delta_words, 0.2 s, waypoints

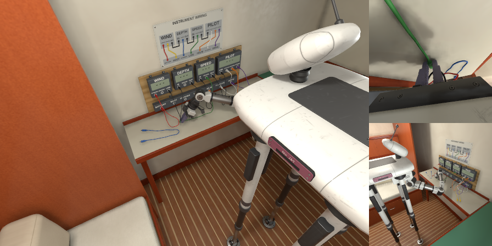R -112 890 978, -60 79 -12, 20 0 -98, 12. Base. Camera 1705, -7 68 73, 99 11 0

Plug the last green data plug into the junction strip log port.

R down 2 tipaway 0 close 12 B500500500
